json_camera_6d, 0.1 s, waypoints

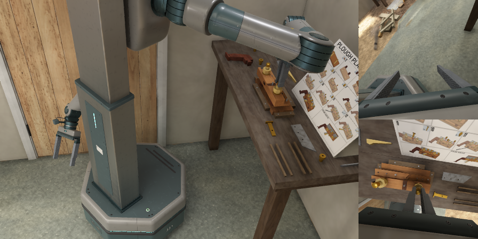R 418 -155 1539, -3 74 67, 17 67 -73, 17. L -593 208 1899, -21 98 7, -80 -21 57, 128. Base. Camera 1845, 3 -74 -67
{"right": {"position": [0.418, -0.155, 1.539], "rotation": [0.985, -0.094, 0.144, 0.170, 0.667, -0.725], "gripper": 0.017}, "left": {"position": [-0.593, 0.208, 1.899], "rotation": [-0.568, -0.066, -0.820, -0.796, -0.207, 0.568], "gripper": 0.128}, "base": [0.000, 0.000, 0.000]}

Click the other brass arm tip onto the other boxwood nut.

{"right": {"position": [0.418, -0.154, 1.540], "rotation": [0.986, -0.087, 0.140, 0.162, 0.668, -0.727], "gripper": 0.028}, "left": {"position": [-0.593, 0.208, 1.900], "rotation": [-0.567, -0.068, -0.821, -0.797, -0.207, 0.568], "gripper": 0.128}, "base": [0.000, 0.000, 0.000]}
